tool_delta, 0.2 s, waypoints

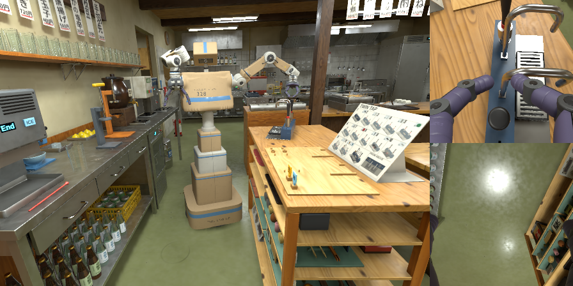R -231 155 1320, 0 100 0, 97 0 25, 126, tips 0 -74 146, 0 74 147. L 568 176 1662, -25 70 -67, -94 -2 33, 17, tips 0 18 145, 0 -15 145. Base. Camera 1296, -1 30 95, 100 4 0

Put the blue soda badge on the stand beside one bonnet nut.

R499498501500500500500t500500500i500500500 L520509493514474484505t500502501i500496501 B500500500
